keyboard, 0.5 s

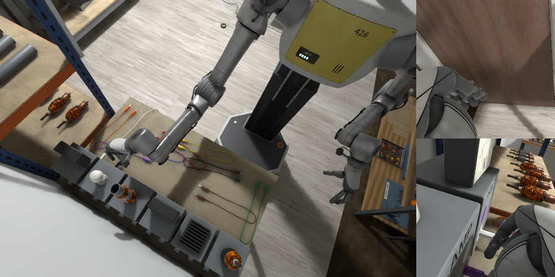R -309 868 253, -20 92 -33, -86 0 51, 13, tips 16 30 122, 18 72 124, 7 47 78, -11 43 69. L 595 872 166, -21 98 -2, -11 0 99, 104, tips 9 10 133, 25 -112 135, 7 -113 135, -11 -113 131. Base. Camera 1720, 7 92 39, 100 -8 0

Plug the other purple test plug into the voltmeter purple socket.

R> d24 r33 w28 k2 q20 x1 middle 0 0 2
